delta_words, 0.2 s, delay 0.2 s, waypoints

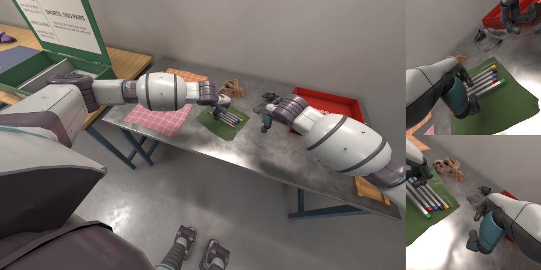R 308 592 436, -3 100 -5, 35 6 93, 15, tips 24 33 134, 26 83 135, 9 54 93. L 102 622 530, 0 100 0, -63 0 -78, 11, tips 24 -36 133, 26 -81 135, 9 -54 92. Base. Head 24 57. Camera 672, 0 84 54, 100 0 0

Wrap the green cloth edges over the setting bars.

R left 50 up 10 away 40 tipnear 4 cw 6 tipleft 2 open 1t500500500m500500500 L left 30 up 10 near 40 tipaway 0 open 1t500501500i500500500m500499499 B500500500 E500500
